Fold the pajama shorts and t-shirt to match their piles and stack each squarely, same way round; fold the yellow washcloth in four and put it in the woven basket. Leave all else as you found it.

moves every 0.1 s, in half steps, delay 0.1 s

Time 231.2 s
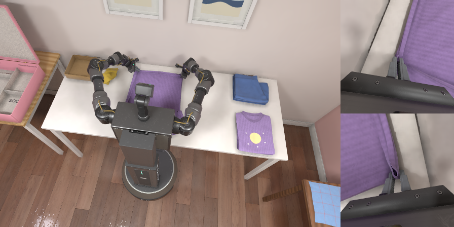C561 R538885561484593532521471593025e571797485 L441884573549584524504525403019e377801506

R500500500 L500502500500500502500
hold
hold
R501494512 L497496508
R505486522500498500500 L492488519
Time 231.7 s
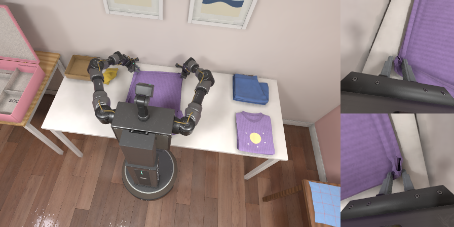C561 R538885561484593532521471594026e571797485 L441884573548584524504526403026e377800506

R507472525 L489472525
R509458521 L487458524
R510444513 L486446514
R510438503500502500500 L484444504500498500500
R509442489498510500500 L485448492496490502500
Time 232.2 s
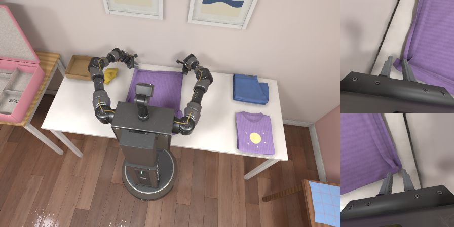C561 R540877566483593532520471594026e568794486 L438877578548584524504526403027e379797506

R505450477496518500500 L487456479493482505500
R502458470492526503500 L491460471489476507500
R500462464490532503500 L492460467487472508500
R500462464490534503500 L492462465487468508500
R500464462490534503500 L492464463487468510500
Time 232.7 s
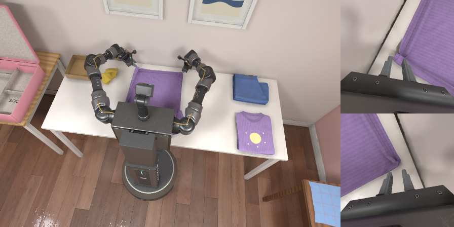C561 R541865561487594531535476590026e571785483 L435865573541588526518520404027e375787503

R500464462490532503500 L492464463487468510500
R499464460490534503500 L492462465487470510500
R500462462490534503500 L492464465487470508500
R500464462489532505500 L492464463487470508500
R500464462489532505500 L492464463485468510500
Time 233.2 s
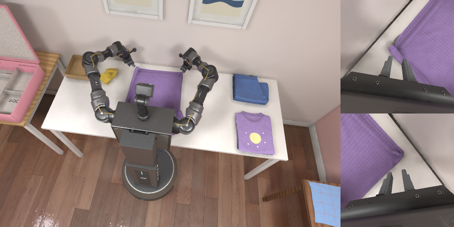C561 R541855550493596525563485576026e574778479 L433856563526593525545511411027e374777500

R500464462490532503500 L494464462485468510500e521458491
R497466460492534503500e502466486 L495464460487468508500
R497468456492534503500e504460481 L493468457491468505500
R494472452494534503500e506458479 L492472453492466503500
R494474452494534503500e505458477 L492474453492466503500
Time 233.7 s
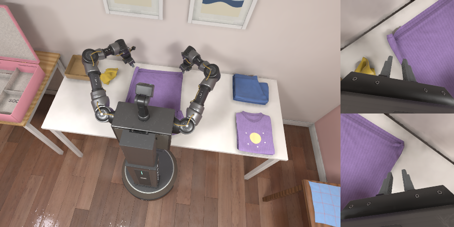C561 R540847540496598520583492555026e576770475 L431847553514597521567506426027e376768497

R494476452494534503500e503458477 L494476450492466503500
R496476452494534503500e503462477 L494476452492466503500
R494474450496534502500e505468477 L494476452492466501500e498472484
R494474450496534502500e503468477 L494474452492466501500e502464480
R494476450494534503500e501466478 L494474450492466501500e505456477
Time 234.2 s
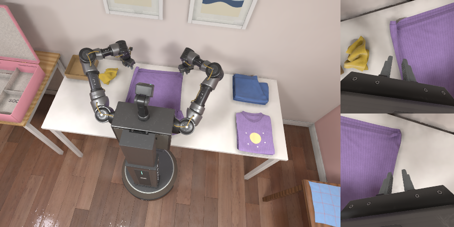C561 R539841529499598517595495532026e577762470 L430842543507598518585504447027e375764495

R494476452494532503500e502468480 L494476450492468503500e507458477
R495480460496526500500e500474482 L495480460494474503500e504468481
R496486470498520500500e498480486 L496486470494480501500e503482490
R498494484498512500500 L498492484496488500500
hold
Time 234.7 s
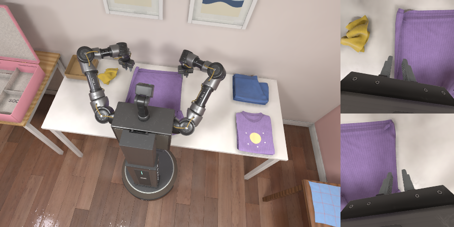C561 R538836519502599514600497508026e578755465 L428836532502599515595503469027e376755490

R500500500
hold
hold
hold
hold
R498498498
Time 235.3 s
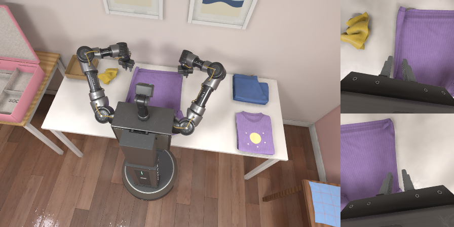C561 R537836518502599514600497505026e578754465 L428836531501599514596503471027e376755490

hold
hold
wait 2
B499500497
B497500491
B495500483
